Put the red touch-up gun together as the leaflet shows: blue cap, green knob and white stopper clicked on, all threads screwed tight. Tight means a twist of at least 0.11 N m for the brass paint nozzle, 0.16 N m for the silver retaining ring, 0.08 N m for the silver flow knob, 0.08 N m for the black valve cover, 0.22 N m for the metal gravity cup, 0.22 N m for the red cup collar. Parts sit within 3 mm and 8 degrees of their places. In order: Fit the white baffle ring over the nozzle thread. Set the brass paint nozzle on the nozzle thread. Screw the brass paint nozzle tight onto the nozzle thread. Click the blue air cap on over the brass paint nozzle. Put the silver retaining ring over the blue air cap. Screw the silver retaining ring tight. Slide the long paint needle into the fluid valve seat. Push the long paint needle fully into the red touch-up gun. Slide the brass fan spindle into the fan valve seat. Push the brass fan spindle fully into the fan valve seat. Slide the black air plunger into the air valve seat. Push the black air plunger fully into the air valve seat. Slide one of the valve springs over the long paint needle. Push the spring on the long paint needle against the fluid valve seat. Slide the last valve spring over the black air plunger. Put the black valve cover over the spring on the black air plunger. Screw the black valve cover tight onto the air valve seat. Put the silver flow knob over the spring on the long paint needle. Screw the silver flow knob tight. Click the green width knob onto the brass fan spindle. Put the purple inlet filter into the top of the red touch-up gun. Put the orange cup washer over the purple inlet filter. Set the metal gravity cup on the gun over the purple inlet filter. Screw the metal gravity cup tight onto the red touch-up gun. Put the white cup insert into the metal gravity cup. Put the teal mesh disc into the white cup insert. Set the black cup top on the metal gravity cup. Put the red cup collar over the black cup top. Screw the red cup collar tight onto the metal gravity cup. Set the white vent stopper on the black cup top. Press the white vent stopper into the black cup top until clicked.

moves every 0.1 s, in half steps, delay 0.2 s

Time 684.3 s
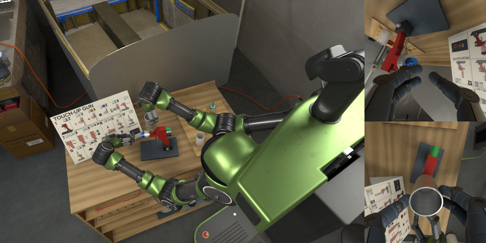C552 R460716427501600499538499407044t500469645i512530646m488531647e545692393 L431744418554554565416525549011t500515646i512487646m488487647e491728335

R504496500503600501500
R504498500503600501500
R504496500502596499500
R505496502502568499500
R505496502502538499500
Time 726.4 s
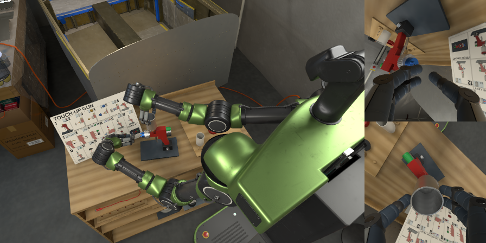C552 R460716427501600500469500405048t500469645i512533646m488534647e537677393 L431744418554554565416525549011t500515646i512487646m488487647e491728335

R504498498500374500500
R504496498501374502500t500497500m500502500
R504498498499376503500t500498500i500501500
R504498498499382503500t500498501i500501500m500499500
R504498498501416502500
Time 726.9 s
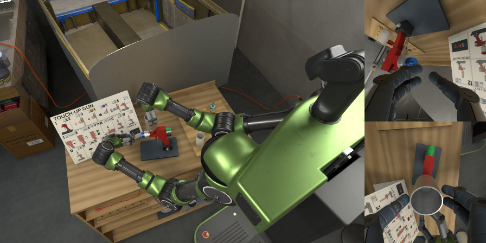C552 R459716427501600500555499416055t500464645i512535646m488537647e546694393 L431744418554554565416525549011t500515646i512487646m488487647e491728335

R502498499501454502500
Rt500499500
hold
hold
hold
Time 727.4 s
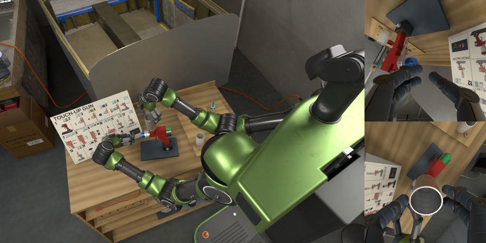C552 R459716427500600500582500442057t500462645i512536646m488537647e549697395 L431744418554554565416525549011t500515646i512487646m488487647e491728335

Rt500505500i500495500m500495500
R504498500500502500500
Rt500505500m500495500
R504498500500506500500t500505500i500495500m500495500
R504498498500520500500i500498500m500497499
R504498500500536500500t500508498i500495499m500493498
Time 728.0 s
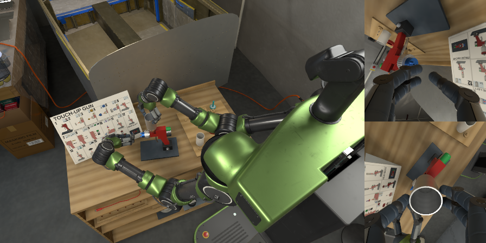C552 R459716427501600500581499441047t500467646i512531646m488532647e549697395 L431744418554554565416525549011t500515646i512487646m488487647e491728335

R504498500500548500500t500512497i500492499m500490498
R504498500500554500500t500512497i500491498
R504498500500558500500t500513497i500490498m500489498
R504496498503558501500i500491498
R501496497503542501500t500512497m500487497
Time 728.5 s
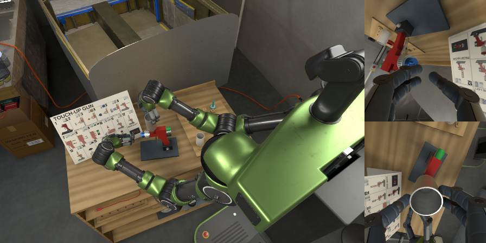C552 R460716428501600499559499419044t500469645i512529646m488532647e547695394 L431744418554554565416525549011t500515646i512487646m488487647e491728335

hold
hold
hold
hold
R502498499500500500500
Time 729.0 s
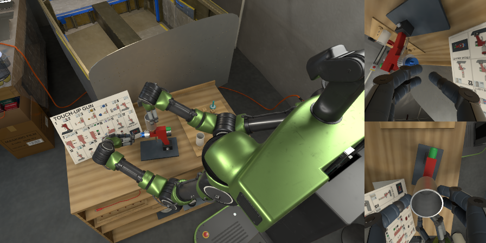C552 R460716428501600500544500410043t500470645i512528646m488533647e545693393 L431744418554554565416525549011t500515646i512487646m488487647e491728335

hold
hold
hold
R504498498500500500500
hold
hold
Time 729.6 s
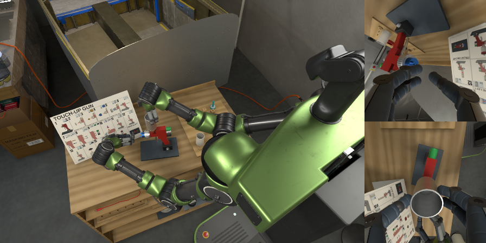C552 R460716428501600500545499411043t500470645i512528646m488533647e546693393 L431744418554554565416525549011t500515646i512487646m488487647e491728335

hold
R504498498500500500500
hold
hold
hold
hold
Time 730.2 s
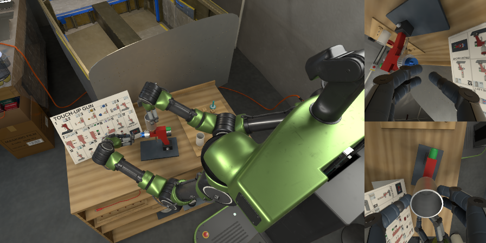C552 R461716428502600500546499411043t500470645i512528646m488533647e546693393 L431744418554554565416525549011t500515646i512487646m488487647e491728335

R502498499t500506499i500496499m500492499
R498496496501506502500t500501500i500499500m500499500
R496496495499508503500t500499500i500501500m500501500
Rt500497500i500503500m500502500
Rt500497500i500503500m500503500
R501498497t500496500i500503500m500504500
Ri500503500m500502500
Rt500498500
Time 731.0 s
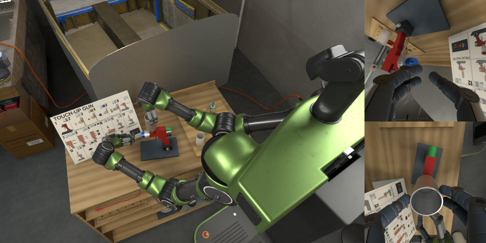C552 R459716427501600499543499410050t500466645i512532646m488536647e545692393 L431744418554554565416525549011t500515646i512487646m488487647e491728335

Rt500499500i500503500
Rt500499500m500499500
hold
Rt500499500
R504494498
R504488498
R504478500
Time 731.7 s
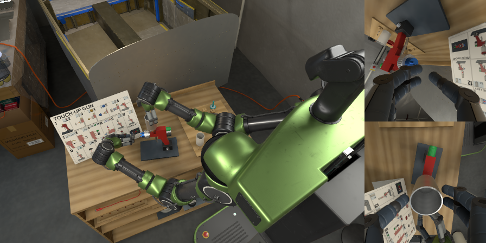C552 R460716427501600499543499410055t500463645i512536646m488536647e545692393 L431744418554554565416525549011t500515646i512487646m488487647e491728335

R504468500
R504462500
R504460498
R504466498
R504476498
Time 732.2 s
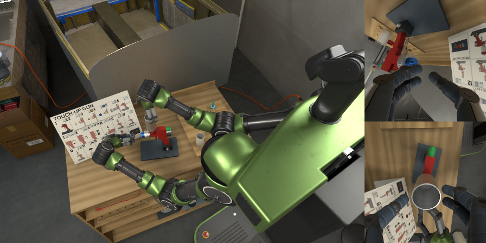C552 R460711427501600499543499410056t500463645i512536646m488536647e544690393 L431744418554554565416525549011t500515646i512487646m488487647e491728335

hold
hold
hold
R508476503500502500500t500502501i500498501m500497500
R518460512500504500500t500503500i500497500
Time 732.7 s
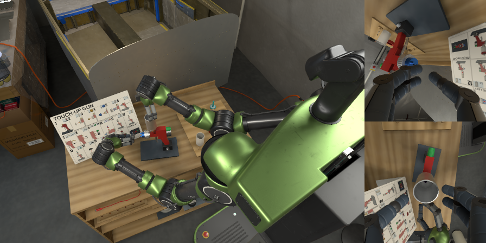C552 R460707427501600500543499410056t500463645i512536646m488536647e543689393 L431744418554554565416525549011t500515646i512487646m488487647e491728335

R542470530498510496500t500502500i500498500
R570502548496516495500t500505499i500496499m500496499
R595540561494522492500t500500501i500499500m500499500
R610566565494526492500t500499500i500501500
R617580557494528492500i500501500m500501500
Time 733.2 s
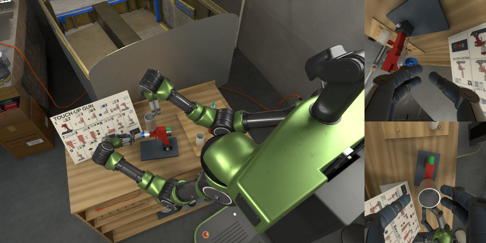C552 R469705434503600498536497407048t500467645i512532646m488532646e546692397 L431744418554554565416525549011t500515646i512487646m488487647e491728335

R620588547495528494500t500499500i500501500
R624590537495528494500
R626590527496530495500
R630590516498530495500
R630590506499532498500
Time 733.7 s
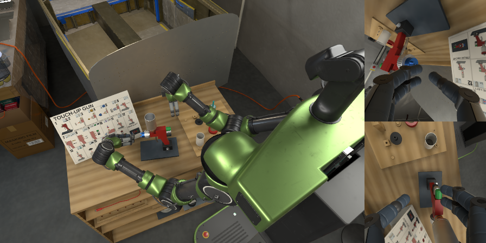C552 R493723444506600493516492402051t500465645i512533646m488533646e562709401 L431744418554554565416525549011t500515646i512487646m488487647e491728335

R629590490504532498500
R626588479507532501500
R611590464511530506500
R588594456515526509500
R554594463514518507500
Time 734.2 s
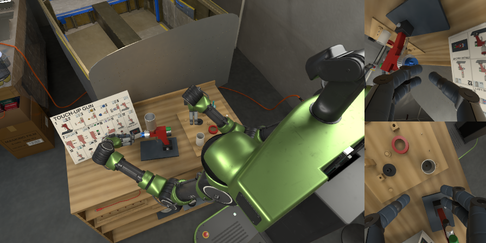C552 R519742442504600494493494400051t500465646i512533646m488533646e584727394 L431744418554554565416525549011t500515646i512487646m488487647e491728335

R527590477509510505500
R510576493
R504560498
R502536499
R502516499
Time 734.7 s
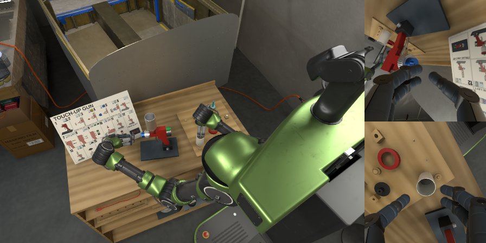C552 R525760438500600500485500401051t500465646i512533646m488533646e597733386 L431744418554554565416525549011t500515646i512487646m488487647e491728335

hold
hold
hold
hold
hold
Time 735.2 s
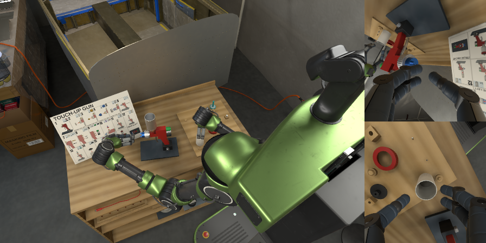C552 R525762438500600500485500401051t500465646i512533646m488533646e598733386 L431744418554554565416525549011t500515646i512487646m488487647e491728335

hold
R502498499
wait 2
R502510499
R501522497
R501532497
R501534497
R502530499
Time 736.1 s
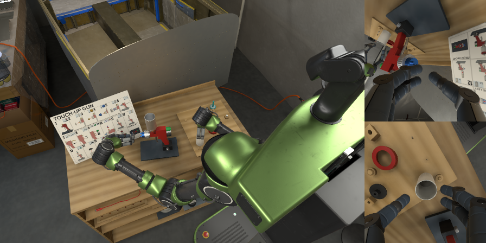C552 R525764437500600500485500401051t500465646i512533646m488533646e598734386 L431744418554554565416525549011t500515646i512487646m488487647e491728335

R502526499
R504520498
R504516498
hold
hold
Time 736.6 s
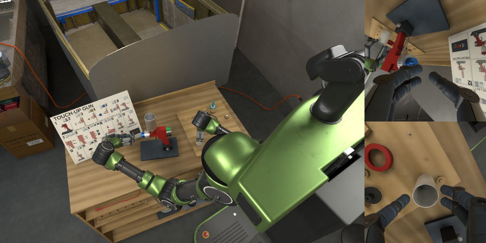C552 R525770437500600500485500401051t500465646i512533646m488533646e599734385 L431744418554554565416525549011t500515646i512487646m488487647e491728335

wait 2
Rt500505500i500495500m500495500
hold
Rt500505500m500495500
Rt500505500i500495500m500495500
Rt500503500i500499500m500498500
